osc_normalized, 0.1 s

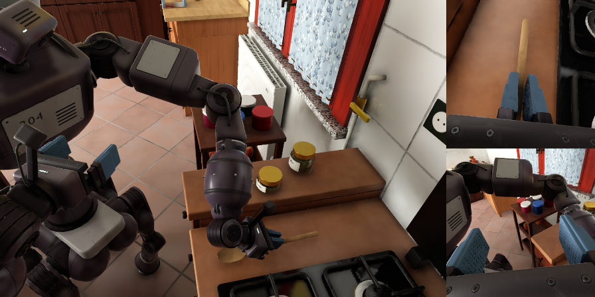R 495 -77 430, -29 95 -7, 95 30 4, 94. L 779 188 49, 55 63 -54, 75 -66 -1, 10. Camera 911 -270 776, -42 63 -65, 83 55 0

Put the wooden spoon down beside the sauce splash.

[0.000, 0.000, 0.000, 0.000, 0.000, 0.000, -1.00, -0.002, -0.009, -0.035, 0.000, 0.000, 0.000, 1.00]
